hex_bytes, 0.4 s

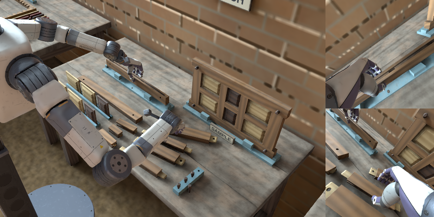R 32 1043 1007, -16 99 7, 42 0 91, 47, tips 15 16 124, 21 78 125, 4 78 125, -12 78 122, -27 80 109. L -133 1029 1406, 9 99 -10, -78 0 -62, 21, tips 16 -28 124, 21 -64 125, 4 -63 125, -12 -62 122, -27 -60 109. Base. Camera 1098, 0 66 75, 100 -1 0

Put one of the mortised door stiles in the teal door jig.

8008008008008008008348008008008008008008008008008008008008008008007E48048AB800800800F11800800800800800800800800800800800800800800800800800800
